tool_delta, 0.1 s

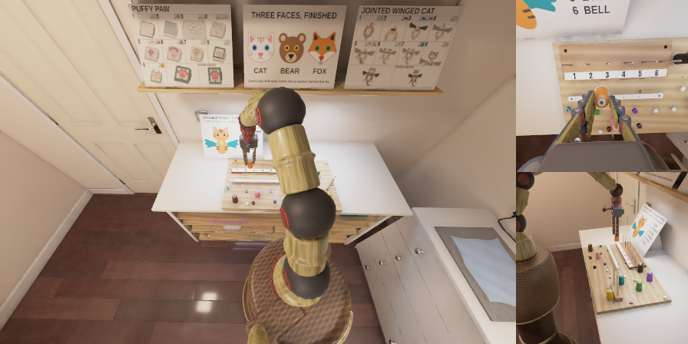R -45 757 660, 1 100 -1, 100 -1 -1, 28. Base. Camera 1810, 0 80 60, 100 0 0

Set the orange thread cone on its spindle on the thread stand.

R529459487501501500472 B500500500
